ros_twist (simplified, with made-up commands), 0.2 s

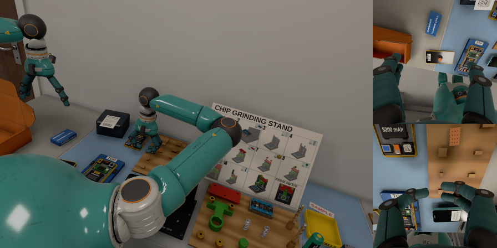R 486 -136 65, -1 1 -100, -9 -100 -1, 21, tips 0 -19 130, 12 18 130, -12 18 131. L 436 213 242, 0 0 -100, 0 -100 0, 126, tips 0 75 145, 12 -74 147, -12 -74 147. Base. Camera -237 -314 687, 84 4 -54, 14 -98 16

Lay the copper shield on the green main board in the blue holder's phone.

right_twist: {linear: {x: 0.223, y: -0.139, z: -0.057}, angular: {x: 0.00, y: 0.00, z: 0.11}}
right_gripper: {position: 0.021}
right_thumb: {thumb_x: 0.000, thumb_y: 0.000, thumb_z: 0.000}
right_index: {index_x: 0.000, index_y: 0.000, index_z: 0.000}
right_middle: {middle_x: 0.000, middle_y: 0.000, middle_z: 0.000}
left_twist: {linear: {x: 0.000, y: 0.000, z: 0.000}, angular: {x: 0.00, y: 0.00, z: 0.00}}
left_gripper: {position: 0.126}
left_thumb: {thumb_x: 0.000, thumb_y: 0.000, thumb_z: 0.000}
left_index: {index_x: 0.000, index_y: 0.000, index_z: 0.000}
left_middle: {middle_x: 0.000, middle_y: 0.000, middle_z: 0.000}
cmd_vel: {linear: {x: 0.000, y: 0.000}, angular: {z: 0.00}}
